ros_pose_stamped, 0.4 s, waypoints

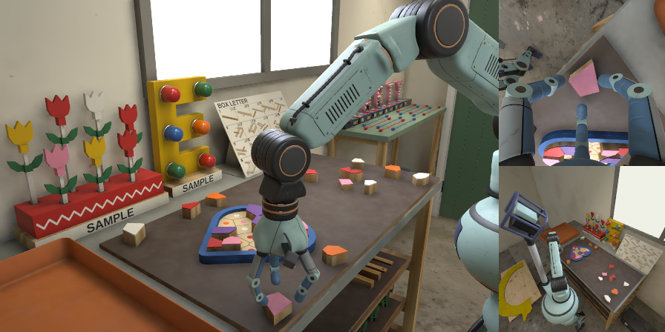R 272 548 56, 0 0 -100, 96 27 0, 55, tips 0 -36 146, 30 18 147, -30 18 146. Base. Camera -68 1036 481, 61 -73 -31, -77 -64 -2
pose: {position: {x: 0.2723, y: 0.5479, z: 0.0560}, orientation: {x: 0.605, y: 0.796, z: -0.001, w: 0.000}}
gripper: {position: 0.0546}
thumb: {thumb_x: 0.0000, thumb_y: -0.0357, thumb_z: 0.1461}
index: {index_x: 0.0304, index_y: 0.0177, index_z: 0.1468}
middle: {middle_x: -0.0303, middle_y: 0.0176, middle_z: 0.1463}
base: {forward: 0.0000, left: 0.0000, turn_left: 0.000}

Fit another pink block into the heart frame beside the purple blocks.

pose: {position: {x: 0.2748, y: 0.5511, z: 0.0395}, orientation: {x: 0.605, y: 0.796, z: -0.001, w: 0.000}}
gripper: {position: 0.0553}
thumb: {thumb_x: 0.0000, thumb_y: -0.0360, thumb_z: 0.1462}
index: {index_x: 0.0305, index_y: 0.0177, index_z: 0.1468}
middle: {middle_x: -0.0312, middle_y: 0.0173, middle_z: 0.1463}
base: {forward: 0.0000, left: 0.0002, turn_left: 0.000}
